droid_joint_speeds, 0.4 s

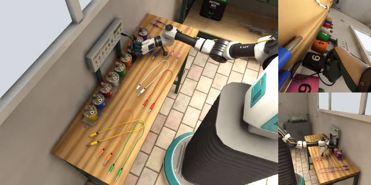R joints 28 28 57 105 -47 -160, 654 -349 80, 96 -9 -26, 12 99 12, 0, tips 11 37 105, 18 58 109, 6 45 63, -10 44 56, -23 42 51. Torso joints 429. Base. Camera 332 483 1064, 16 -48 -86, -95 -31 -1

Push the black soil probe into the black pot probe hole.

[-0.05, 0.02, 0.12, -0.01, 0.03, 0.07, 0.93, -0.020, -0.068, 0.034, -0.014, 0.069, 0.040, 0.000, 0.000, 0.000, 0.000, 0.000, 0.000, 0.000, 0.000, 0.000, 0.000, 0.000, 0.000, 0.000]
